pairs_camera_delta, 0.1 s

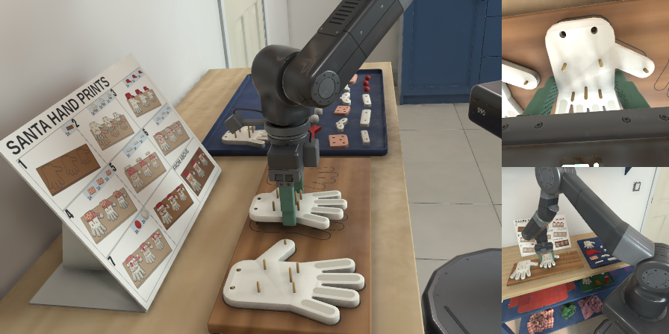R 70 61 839, 10 88 45, 23 -47 85, 73. Base. Camera 497, -10 -88 -46

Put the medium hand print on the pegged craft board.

position x=+1 y=+2 z=+1 grip=-5 | base forward=+0 left=+0 turn_left=+0.0
